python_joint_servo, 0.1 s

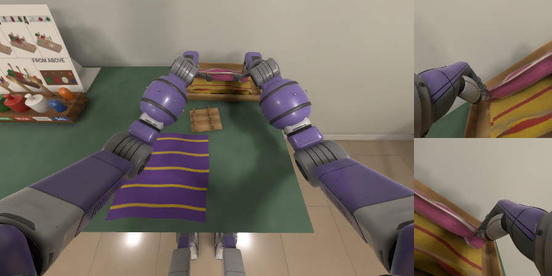R joints 66 19 -29 79 -1 -48 36, 726 -171 62, 48 -2 -88, 88 -4 48, 0, tips 15 38 125, 20 51 126, 7 50 127, -13 47 121. L joints 69 4 -30 71 -11 -46 35, 736 51 60, 49 -2 -87, -87 4 -49, 0, tips 16 -37 125, 21 -51 126, 3 -46 125, -13 -47 122. Torso joints 407. Base. Head 0 60. Camera 161 0 450, 50 0 -87, 0 -100 0
right.servo_j([1.153, 0.324, -0.507, 1.384, -0.022, -0.831, 0.623])
right.gripper.move(0.000)
right.move_thumb(0.015, 0.038, 0.125)
right.move_index(0.020, 0.051, 0.126)
right.move_middle(0.007, 0.050, 0.127)
right.move_ring(-0.013, 0.047, 0.121)
left.servo_j([1.206, 0.062, -0.526, 1.231, -0.184, -0.811, 0.613])
left.gripper.move(0.000)
left.move_thumb(0.016, -0.037, 0.125)
left.move_index(0.021, -0.051, 0.126)
left.move_middle(0.003, -0.046, 0.125)
left.move_ring(-0.013, -0.047, 0.122)
torso.move(0.407)
base.move(0.000, 0.000, 0.000)
head.move(0.000, 1.048)

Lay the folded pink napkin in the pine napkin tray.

right.servo_j([1.137, 0.339, -0.514, 1.406, 0.012, -0.858, 0.608])
right.move_thumb(0.019, 0.072, 0.110)
right.move_index(0.020, 0.033, 0.118)
right.move_middle(0.005, 0.039, 0.121)
left.servo_j([1.202, 0.093, -0.569, 1.260, -0.146, -0.854, 0.637])
left.move_thumb(0.018, -0.068, 0.111)
left.move_index(0.019, -0.032, 0.118)
left.move_middle(0.005, -0.038, 0.121)
torso.move(0.408)
